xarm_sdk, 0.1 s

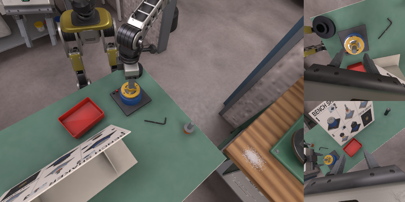R 480 -102 334, 57 -4 -82, -6 -100 0, 56. L 532 146 153, 0 0 -100, 100 -7 0, 58. Camera 947 69 741, -45 20 -87, 26 96 9
right.set_servo_cartesian([479.9, -101.6, 334.5, 179.7, -35.0, -3.0])
right.set_gripper_position(431)
left.set_servo_cartesian([531.8, 146.2, 153.3, -179.8, 0.0, 85.8])
left.set_gripper_position(446)

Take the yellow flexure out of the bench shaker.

right.set_servo_cartesian([479.9, -101.7, 334.8, 179.7, -35.0, -3.0])
left.set_servo_cartesian([532.0, 147.0, 148.4, -180.0, -0.1, 85.9])
